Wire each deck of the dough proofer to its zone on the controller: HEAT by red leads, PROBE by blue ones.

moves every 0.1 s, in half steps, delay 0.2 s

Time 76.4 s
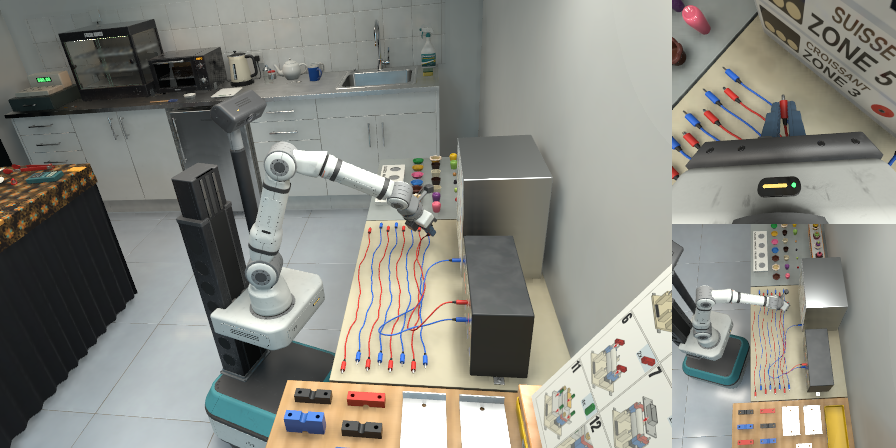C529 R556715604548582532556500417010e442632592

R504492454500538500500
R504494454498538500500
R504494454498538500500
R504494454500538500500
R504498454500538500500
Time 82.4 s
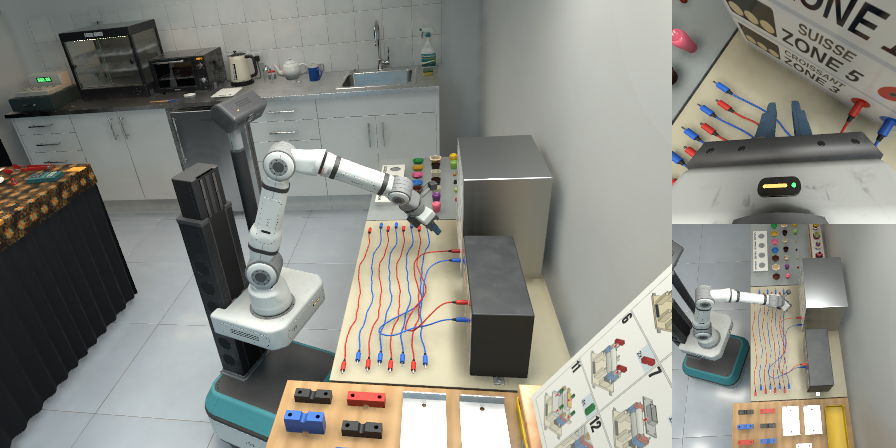C529 R558711603550582529550500414021e442632592

R492510550500460500500
R490510550502460500500
R490510550502460500500
R490510552500460500500
R492510550500460500500
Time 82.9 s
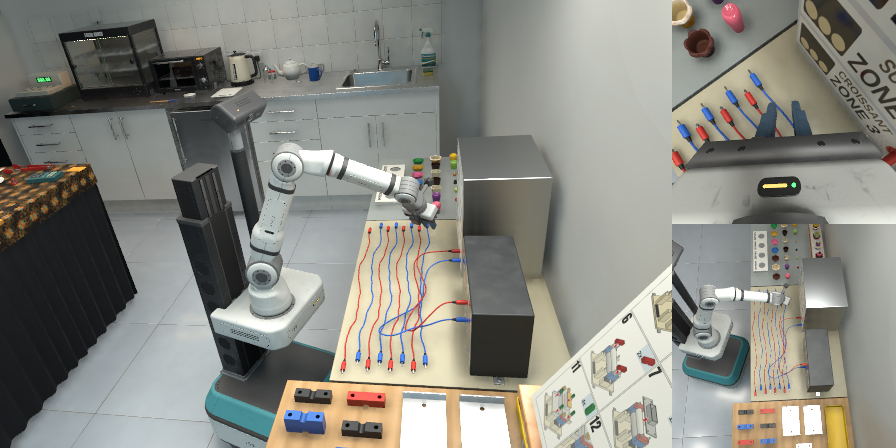C529 R556714617536582544578500438021e447634593

R496510548500460500500
R502510546500462500500
R506510538502468500500
R509512528502474500500
R507510516500484500500
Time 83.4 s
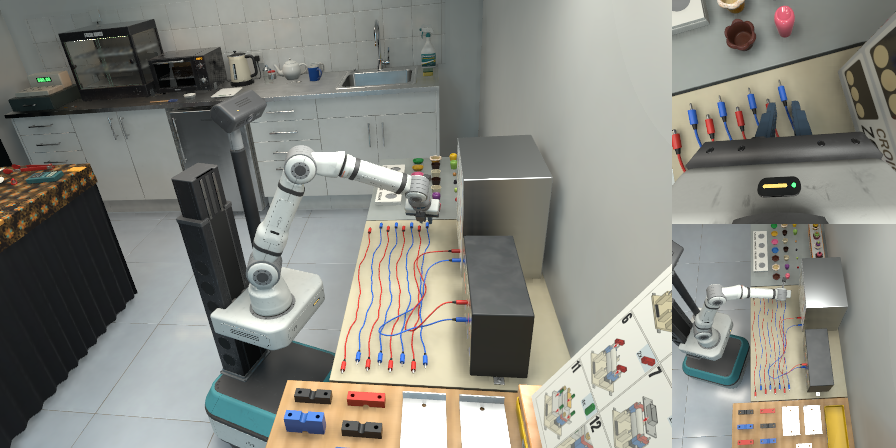C529 R555717630518582554595499470021e456638596

R506506508500492500500
R502502502
hold
R500500500
hold
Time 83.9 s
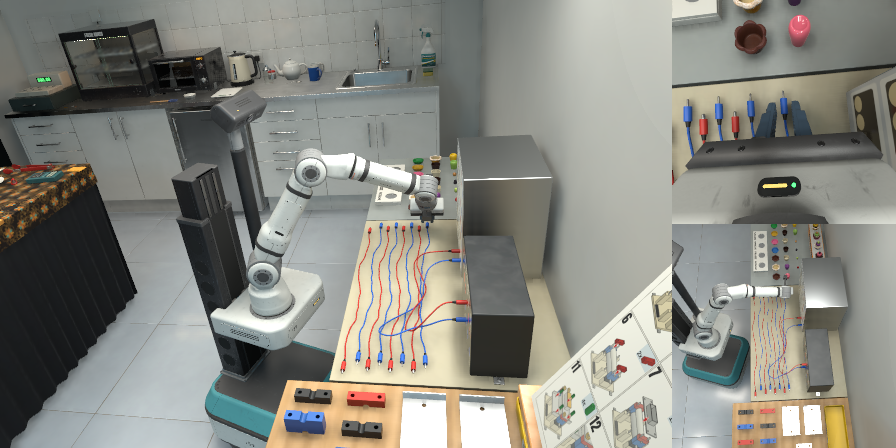C529 R556719634510582556599500483021e462642597

hold
R500504502
R500510506
R500518508
R500520508
R500520506
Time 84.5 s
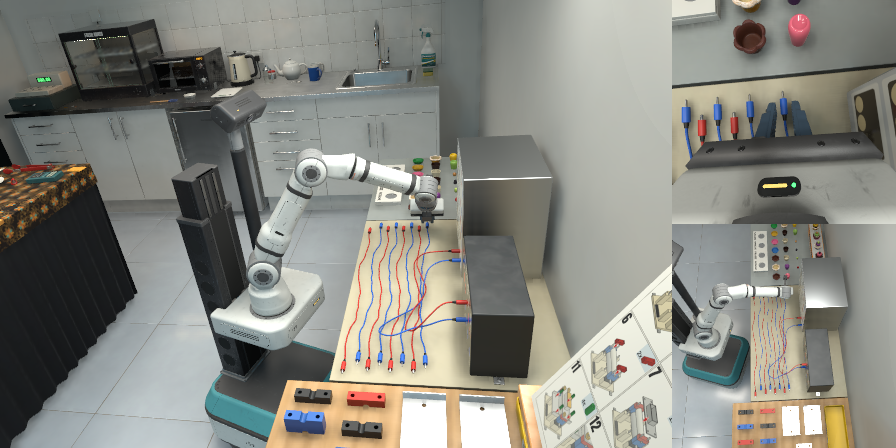C529 R556720635510582556599500483021e463642597

R500520502
R500516500
R500510500
hold
hold
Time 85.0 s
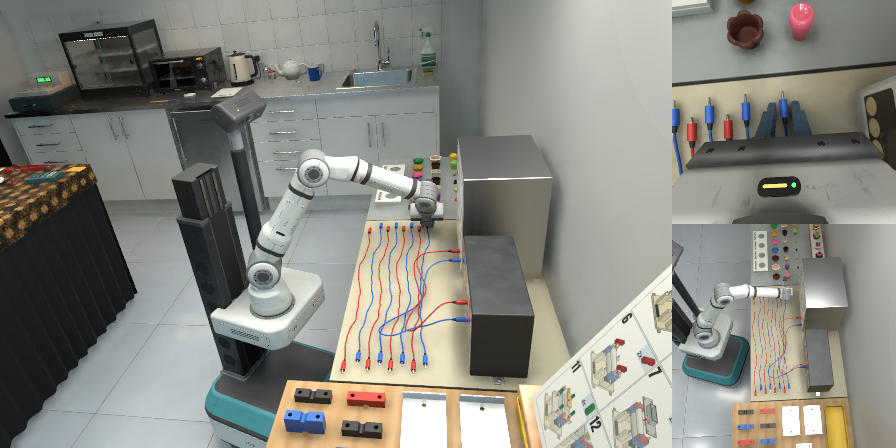C529 R556725636510582557599500483021e464643598

R500508500498500502479
hold
hold
hold
hold
hold
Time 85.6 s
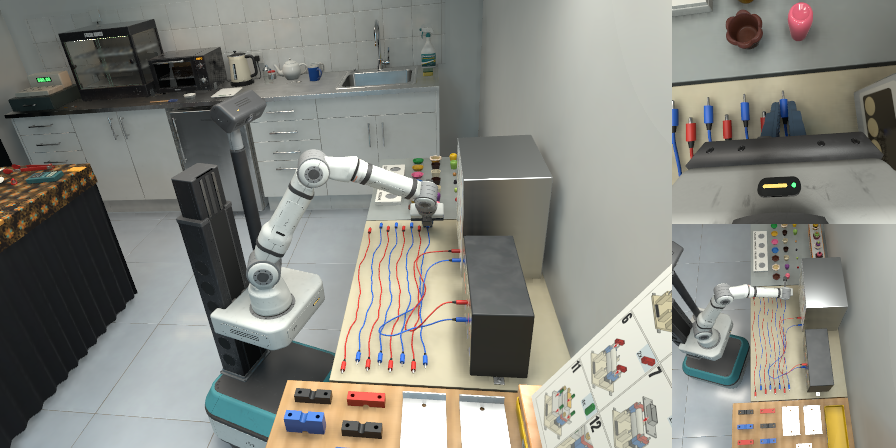C529 R557725636510582556599499483011e464643598

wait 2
R498502502
R498492500
R494470498500504500500
R492446492500510500500
R491430482500520500500
R491424474500528500500
R491422466500532500500
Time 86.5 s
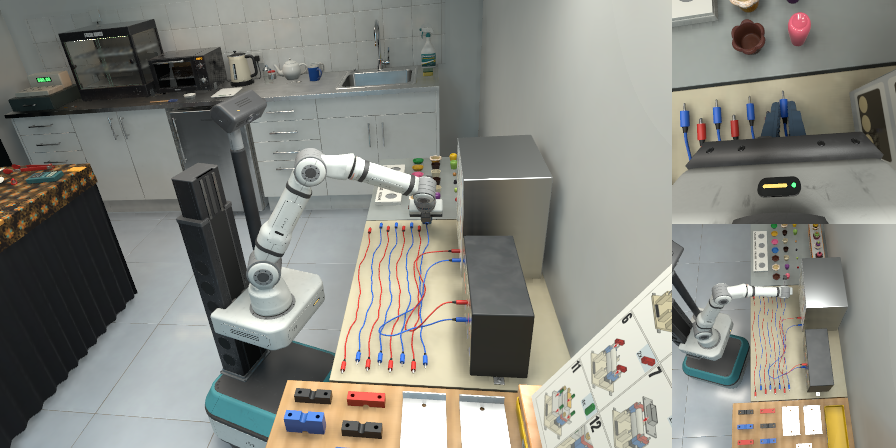C529 R556719635512582556598500479010e461641597

R496428460500536500500
R500444452500538500500
R500460446500538500500
R502480440500538500500
R503494438498538500500
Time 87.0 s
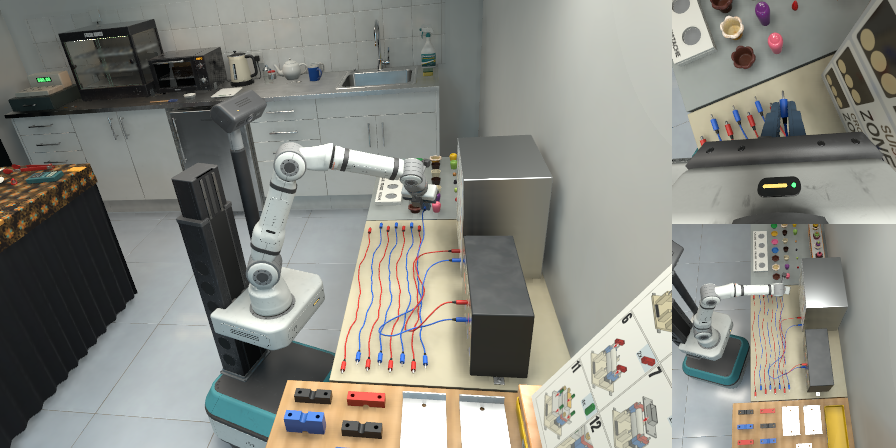C529 R554701625528582550587500451010e447634595

R503498436498538500500
R503498434500538500500
R503500434500538500500
R501500436498538500500
R501502436498538500500
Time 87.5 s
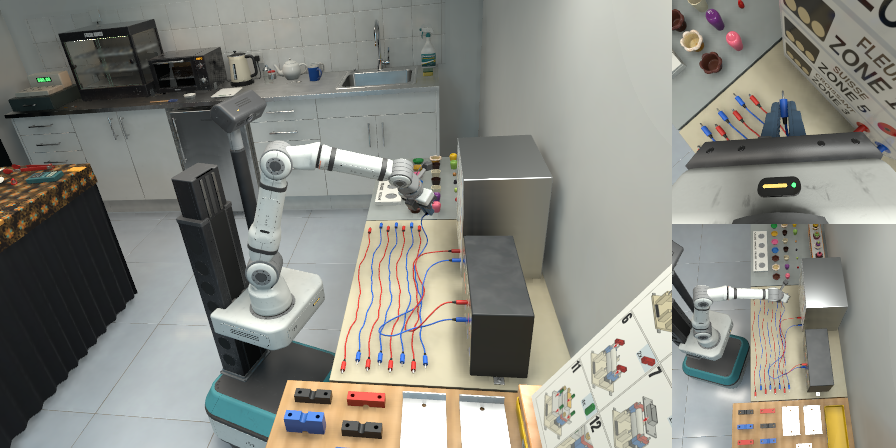C529 R555698609543582538565500424010e438631593

R501502434500538500500
R501504434500538500500
R501506436498538500500
R501508436498538500500
R501508434500538500500
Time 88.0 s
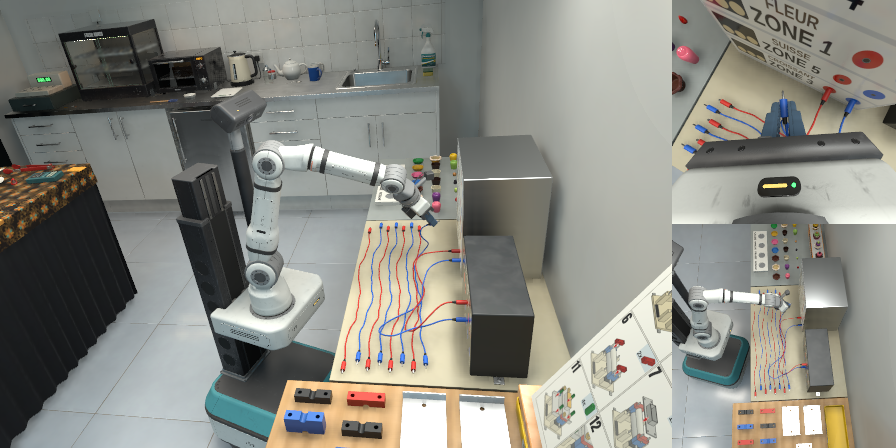C529 R555698591554582520535500406010e433630591

R501504434500538500500
R501504436498538500500
R502506440498534500500
R506506446500530500500
R512506462500522500500
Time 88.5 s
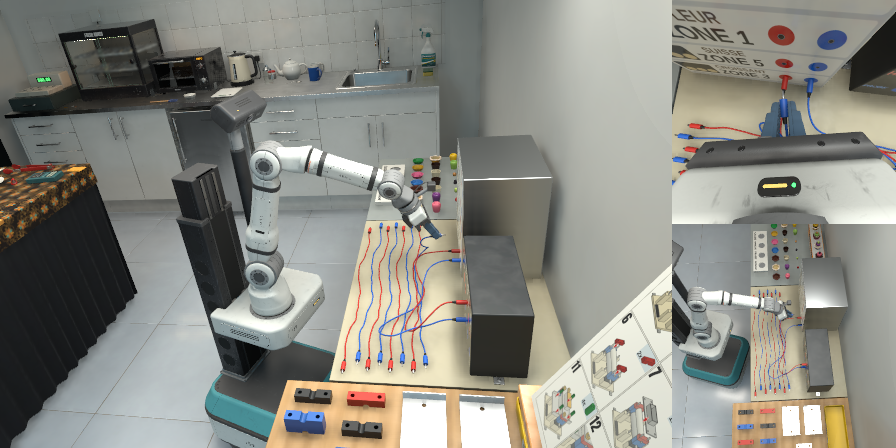C529 R555700574558582501501500400010e433630590

R515504477498514500500
R515504487
R512502494
hold
hold
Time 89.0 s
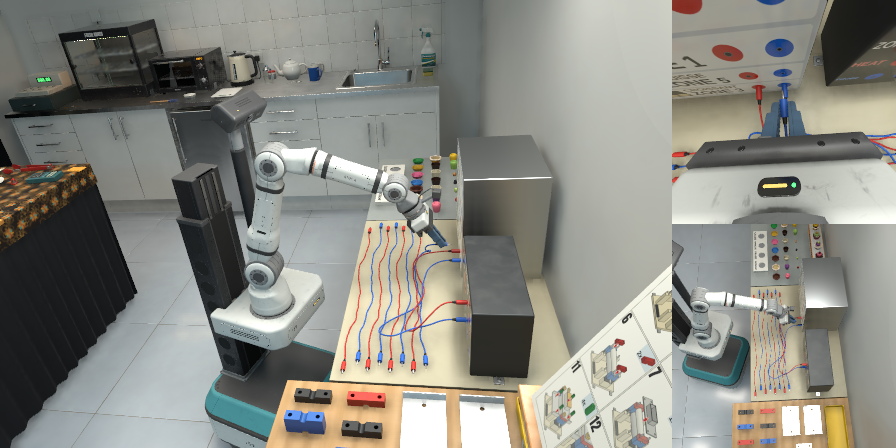C529 R558701565557582490484499401010e436631589

hold
R506498498
R512498496502500502500
R518498497502502502500
R522498495
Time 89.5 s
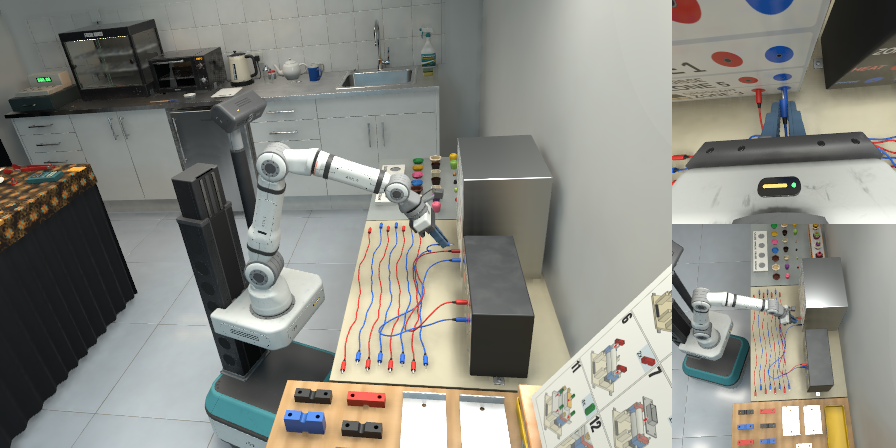C529 R560701565557582490484499401010e438631589

R522500497
R520500497
R516498497
R518500497
R520500497
